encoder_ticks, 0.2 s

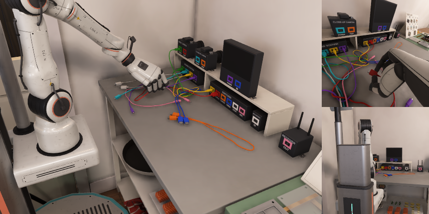R joints -31 -6 137 -75 47 128, 532 136 913, 34 23 -91, 58 -81 1, 5, tips 25 47 154, 25 84 156, 9 63 91, -14 60 80, -31 59 73. Torso joints 436. Base. Camera 55 -946 1504, 36 78 -51, 91 -42 -1
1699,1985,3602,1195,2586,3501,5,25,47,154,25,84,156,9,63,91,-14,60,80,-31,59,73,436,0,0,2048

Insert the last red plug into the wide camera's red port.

1660,2020,3497,1244,2712,3435,0,27,64,147,29,69,148,9,64,90,-14,61,80,-31,59,73,436,0,0,2048
